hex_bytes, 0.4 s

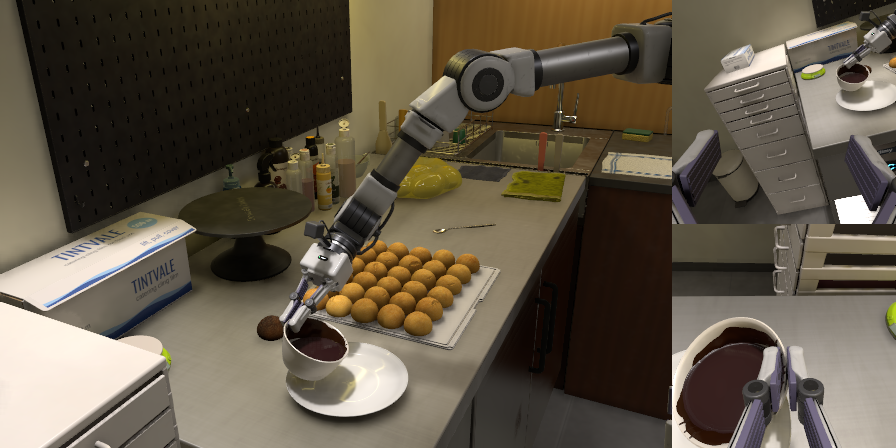R -91 514 865, -52 50 -70, -83 -11 54, 5. L 267 360 425, -87 9 48, 48 33 81, 96. Camera 628, -2 38 93, 100 4 0

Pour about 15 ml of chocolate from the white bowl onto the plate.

7FA80A7F2800800800FEE800800800800800800000
